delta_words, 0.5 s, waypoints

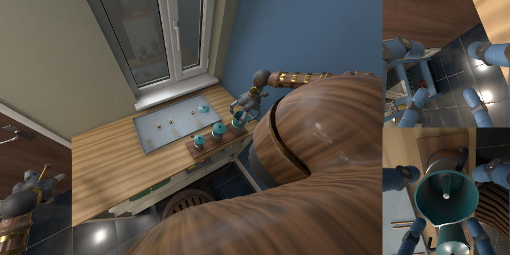R 342 668 538, 0 100 0, -40 0 -92, 104, tips 0 -62 178, 62 0 179, 0 62 179, -62 0 178. L -760 705 115, -63 70 32, 67 29 68, 90, tips 0 55 179, 54 0 179, 0 -55 179, -54 0 179. Base. Head -29 57. Camera 860, 0 83 55, 100 0 0

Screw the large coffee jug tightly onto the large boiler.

R down 13 tipaway 0 open 1t500500500i500500500m500501500r499500500 L right 0 tipaway 0 open 1i500500500m500500500r500500500 B500500500
